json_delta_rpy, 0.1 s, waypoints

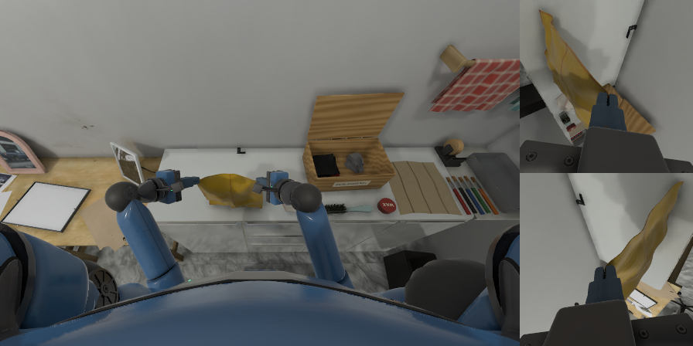R 437 -4 239, 58 50 -64, -74 0 -67, 2. L 439 226 240, 58 -50 -64, 74 -1 67, 1. Base. Head 0 58. Camera 98 0 832, 53 0 -85, 0 -100 0

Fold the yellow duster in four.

{"right": {"position": {"x": 20.0, "y": 0.0, "z": -25.0}, "rotation": {"roll": 0.1, "pitch": 5.6, "yaw": 0.0}, "grip": 0.04}, "left": {"position": {"x": 20.0, "y": 0.0, "z": -25.0}, "rotation": {"roll": -0.2, "pitch": 6.0, "yaw": 0.1}, "grip": 0.03}, "base": {"forward": 0.1, "left": 0.7, "turn_left": 0.0}, "head": {"pan": 0.4, "tilt": 0.0}}
